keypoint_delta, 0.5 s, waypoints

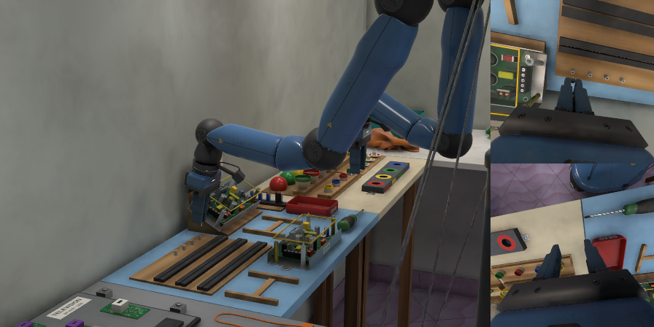R 323 531 2062, 0 100 0, -42 0 -91, 45. L -122 583 1770, -16 98 8, -44 0 -90, 8. Base. Camera 650, 0 24 97, 100 1 0

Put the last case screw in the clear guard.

R500500499499500500499500500 L579470441506500505498500491 B500500500
